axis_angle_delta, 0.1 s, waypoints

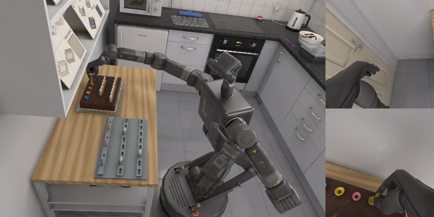R 692 -491 123, 14 17 -97, 89 -45 5, 0, tips 16 37 124, 16 55 125, 6 45 63, -10 43 56, -22 42 51. L 343 432 259, 0 -1 -100, -91 -42 0, 96, tips 15 12 123, 21 -106 124, 4 -106 125, -13 -107 122, -28 -104 102. Base. Camera 726 831 999, -30 -71 -64, -95 28 12

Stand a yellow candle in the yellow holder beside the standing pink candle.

right position: 0.0 0.0 -0.4; gripper: 0.0; thumb: -0.1 -0.2 0.0; index: 0.0 0.2 0.0; middle: 0.0 0.0 0.0; ring: 0.0 -0.1 0.1; little: 0.1 -0.1 0.1
left position: 0.0 0.0 0.0; rotation: 0.69 0.41 -0.60 0.5
base: 0.0 -0.1 0.0
